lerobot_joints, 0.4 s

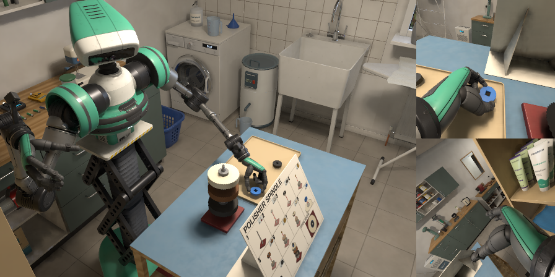R joints 12 44 62 133 63 -97 82, 342 -461 518, 81 49 -32, 51 -86 -3, 96, tips 15 -12 123, 21 106 124, 4 106 125, -13 107 122, -28 104 102. L joints 23 41 -40 90 23 -33 84, 574 175 34, 31 -61 -73, -89 -45 0, 25, tips 16 -18 124, 15 -73 125, 6 -44 70, -10 -40 62, -21 -39 56. Torso joints 386. Base. Camera 1018 -836 1076, -45 68 -58, 84 55 -2
{"right_j1.pos": 12.0, "right_j2.pos": 44.5, "right_j3.pos": 62.1, "right_j4.pos": 132.6, "right_j5.pos": 63.5, "right_j6.pos": -96.8, "right_j7.pos": 81.9, "right_grip.pos": 100, "right_thumb_x.pos": 14.9, "right_thumb_y.pos": -12.0, "right_thumb_z.pos": 123.1, "right_index_x.pos": 21.1, "right_index_y.pos": 105.6, "right_index_z.pos": 124.2, "right_middle_x.pos": 3.9, "right_middle_y.pos": 106.3, "right_middle_z.pos": 125.3, "right_ring_x.pos": -12.5, "right_ring_y.pos": 106.7, "right_ring_z.pos": 121.6, "right_little_x.pos": -28.1, "right_little_y.pos": 104.4, "right_little_z.pos": 102.2, "left_j1.pos": 23.0, "left_j2.pos": 40.7, "left_j3.pos": -40.4, "left_j4.pos": 90.0, "left_j5.pos": 22.9, "left_j6.pos": -32.5, "left_j7.pos": 84.3, "left_grip.pos": 26, "left_thumb_x.pos": 16.0, "left_thumb_y.pos": -18.2, "left_thumb_z.pos": 124.1, "left_index_x.pos": 15.4, "left_index_y.pos": -73.1, "left_index_z.pos": 125.2, "left_middle_x.pos": 6.2, "left_middle_y.pos": -43.9, "left_middle_z.pos": 69.8, "left_ring_x.pos": -10.0, "left_ring_y.pos": -40.1, "left_ring_z.pos": 61.6, "left_little_x.pos": -20.8, "left_little_y.pos": -39.2, "left_little_z.pos": 55.9, "t1.pos": 385.9, "forward.pos": 0.0, "left.pos": 0.0, "turn_left.pos": 0.0}

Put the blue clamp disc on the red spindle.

{"right_j1.pos": 12.1, "right_j2.pos": 44.6, "right_j3.pos": 62.1, "right_j4.pos": 132.5, "right_j5.pos": 63.5, "right_j6.pos": -96.8, "right_j7.pos": 81.9, "right_grip.pos": 100, "right_thumb_x.pos": 14.9, "right_thumb_y.pos": -12.0, "right_thumb_z.pos": 123.1, "right_index_x.pos": 21.1, "right_index_y.pos": 105.6, "right_index_z.pos": 124.2, "right_middle_x.pos": 3.9, "right_middle_y.pos": 106.3, "right_middle_z.pos": 125.3, "right_ring_x.pos": -12.6, "right_ring_y.pos": 106.7, "right_ring_z.pos": 121.6, "right_little_x.pos": -28.2, "right_little_y.pos": 104.3, "right_little_z.pos": 102.2, "left_j1.pos": 25.2, "left_j2.pos": 43.0, "left_j3.pos": -36.8, "left_j4.pos": 104.1, "left_j5.pos": 22.3, "left_j6.pos": -48.1, "left_j7.pos": 89.4, "left_grip.pos": 11, "left_thumb_x.pos": 16.8, "left_thumb_y.pos": -34.8, "left_thumb_z.pos": 120.7, "left_index_x.pos": 17.4, "left_index_y.pos": -55.1, "left_index_z.pos": 121.2, "left_middle_x.pos": 6.2, "left_middle_y.pos": -43.9, "left_middle_z.pos": 65.0, "left_ring_x.pos": -9.9, "left_ring_y.pos": -41.0, "left_ring_z.pos": 57.0, "left_little_x.pos": -20.8, "left_little_y.pos": -39.7, "left_little_z.pos": 52.4, "t1.pos": 385.5, "forward.pos": 0.0, "left.pos": 0.0, "turn_left.pos": 0.0}
